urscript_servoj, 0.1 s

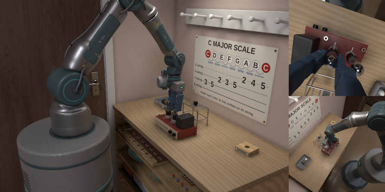R joints -1 35 107 -2 37 10, 556 8 975, -1 -2 -100, 12 99 -2, 25. Torso joints 266. Base. Camera -268 -921 1483, 54 77 -34, 82 -57 -1
servoj([-0.0241, 0.6193, 1.8753, -0.0295, 0.6513, 0.1705])
rq_move(185)
set_torso([0.266])
set_base([0.000, 0.000, 0.0000])

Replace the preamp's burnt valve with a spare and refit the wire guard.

servoj([-0.0213, 0.6387, 1.8784, -0.0185, 0.6300, 0.1588])
rq_move(254)
